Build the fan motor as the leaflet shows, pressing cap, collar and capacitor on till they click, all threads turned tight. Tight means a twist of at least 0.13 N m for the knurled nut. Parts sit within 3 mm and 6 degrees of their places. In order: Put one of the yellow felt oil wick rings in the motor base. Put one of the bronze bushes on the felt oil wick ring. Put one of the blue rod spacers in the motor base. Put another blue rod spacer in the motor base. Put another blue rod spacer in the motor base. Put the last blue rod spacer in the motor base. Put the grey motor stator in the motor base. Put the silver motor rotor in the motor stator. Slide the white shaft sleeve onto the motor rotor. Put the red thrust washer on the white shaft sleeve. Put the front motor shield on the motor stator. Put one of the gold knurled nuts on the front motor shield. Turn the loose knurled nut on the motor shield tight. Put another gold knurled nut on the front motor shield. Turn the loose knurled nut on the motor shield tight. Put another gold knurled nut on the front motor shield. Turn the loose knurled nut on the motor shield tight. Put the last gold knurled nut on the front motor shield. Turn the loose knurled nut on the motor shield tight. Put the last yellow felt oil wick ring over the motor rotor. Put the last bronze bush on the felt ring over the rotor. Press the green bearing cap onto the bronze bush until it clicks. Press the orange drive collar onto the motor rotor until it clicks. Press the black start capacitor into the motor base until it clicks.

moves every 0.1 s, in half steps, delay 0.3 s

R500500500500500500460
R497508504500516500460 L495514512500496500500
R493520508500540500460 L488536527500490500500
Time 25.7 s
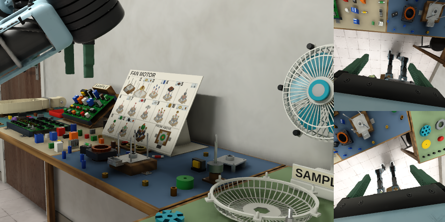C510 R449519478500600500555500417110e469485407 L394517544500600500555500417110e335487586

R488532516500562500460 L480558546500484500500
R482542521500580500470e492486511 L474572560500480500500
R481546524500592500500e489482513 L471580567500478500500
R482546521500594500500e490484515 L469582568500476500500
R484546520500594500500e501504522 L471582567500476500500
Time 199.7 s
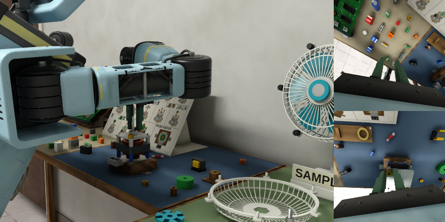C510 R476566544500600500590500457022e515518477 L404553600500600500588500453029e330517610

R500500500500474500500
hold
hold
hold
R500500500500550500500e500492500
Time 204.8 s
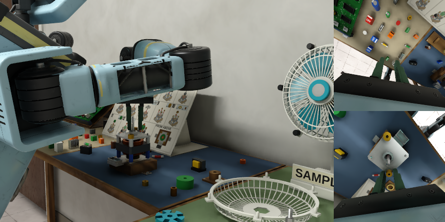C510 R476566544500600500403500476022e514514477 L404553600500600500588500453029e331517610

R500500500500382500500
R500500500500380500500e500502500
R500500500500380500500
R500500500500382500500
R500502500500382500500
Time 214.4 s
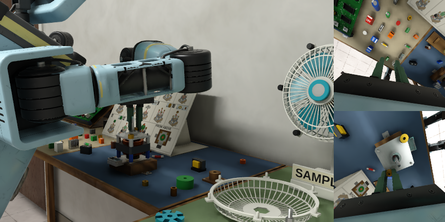C510 R476566544500600500409500459015e514515477 L404553600500600500588500453029e330517610

R498500497500620500500
R498502497500618500500
R498502497500618500500e497484499
R498502497500618500500
R496502497499618503500
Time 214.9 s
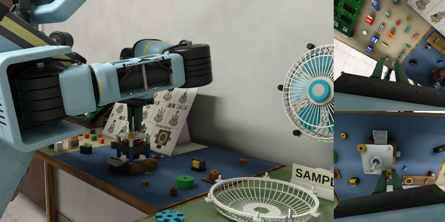C510 R476566544500600500423500564015e514511477 L404553600500600500588500453029e331517610

R497502499501618502500
R497502499501620502500e496480497
R497502499500612500510
R497502499500570500507
hold
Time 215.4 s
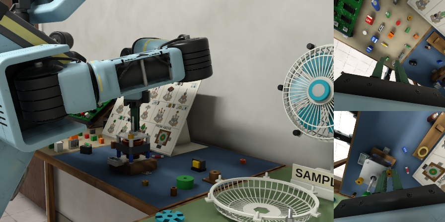C510 R476566544500600500523500597015e514508476 L404553600500600500588500453029e330517610

hold
hold
hold
hold
hold
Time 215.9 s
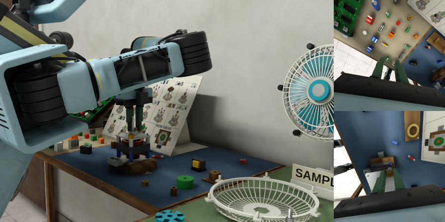C510 R476567544500600500569500572022e513505476 L404553600500600500588500453029e330517610

R500500500500454500500
R500500500500408500500
R500500500500392500500
R500500500500390500500
R500500500500388500500
R500500500500390500500
R500500500500390500500e499504503
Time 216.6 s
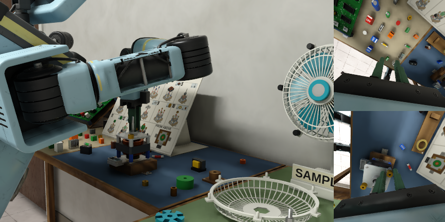C510 R476567544500600500523500597022e514508476 L404553600500600500588500453029e330517610

R500500500500390500500
R500500500500388500500
R500500500500388500500
R501500502500390500500
R500500500500390500500
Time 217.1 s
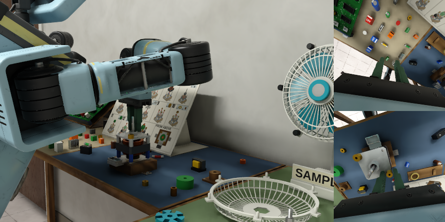C510 R476567544500600500428500569022e514511477 L404553600500600500588500453029e330517610

R500500500500390500500
R500500500500390500500e499504503
R500500500500390500500
R500500500500388500500
R500500500500388500500
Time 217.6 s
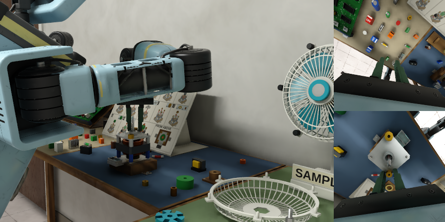C510 R476567544500600500404500473022e514515477 L404553600500600500588500453029e330517610

R500500500500390500500
R500500500500390500500e500502500
R500500500500390500500
R500500500500390500500
R500502500500396500500
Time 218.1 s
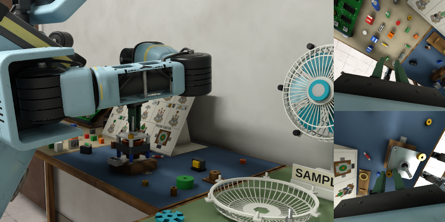C510 R476567544500600500475500403022e515517477 L404553600500600500588500453029e331517610

R500500500500434500500
hold
hold
R500500500500500500492
hold
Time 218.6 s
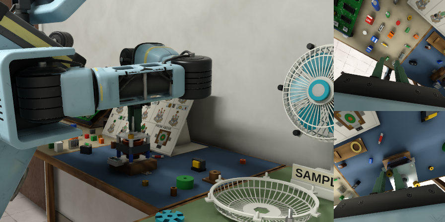C510 R476567544500600500560500420022e515518477 L404553600500600500588500453029e330517610

R500500500500500500493
hold
R500500500500500500493
hold
hold
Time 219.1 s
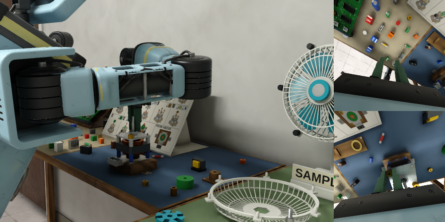C510 R476567544500600500562500421016e515518477 L404553600500600500588500453029e330517610

R500500500500546500500
R500500500500590500500e501490497
R500500500500606500500
R502500499500608500500
R502500499500608500500
R502500499500608500500
R502500499500608500500e499486498
